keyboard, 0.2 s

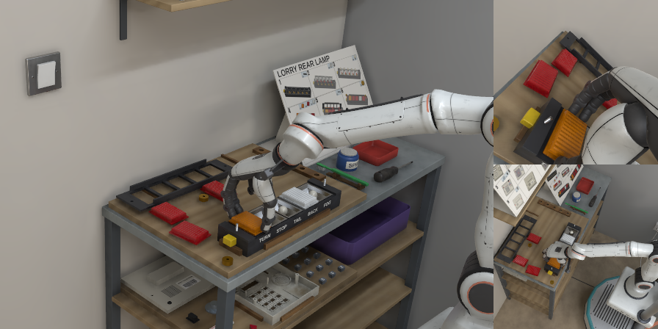R 73 887 1505, 4 100 5, -75 0 66, 71, tips 21 20 177, 34 112 178, 8 112 178, -15 60 82, -31 59 74. Camera 969, 3 45 89, 100 -7 0

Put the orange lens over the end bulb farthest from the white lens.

> z4 thumb 0 -5 0 index 0 3 0 middle 0 3 0
